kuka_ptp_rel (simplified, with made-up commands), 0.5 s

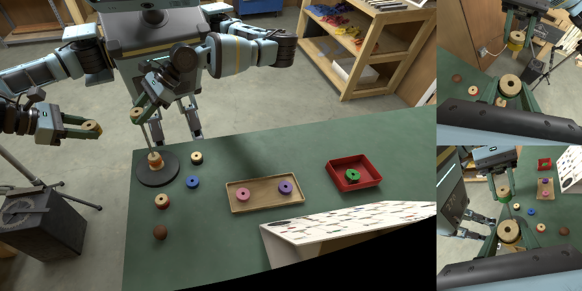R joints 123 70 -77 102 -38 83 -63, 444 -258 275, -14 78 -61, 99 17 0, 44. L joints 127 19 -82 112 -94 47 20, 422 -137 262, 14 -78 -61, -99 -17 0, 44. Torso joints 384. Camera 992 -92 709, -63 21 -75, 36 93 -3

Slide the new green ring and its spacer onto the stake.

R: GRIP(28.2)
L: PTP_REL {A1 -1.15, A2 0.20, A3 -0.84, A4 0.68, A5 -1.82, A6 -0.68, A7 0.55}
L: GRIP(28.0)
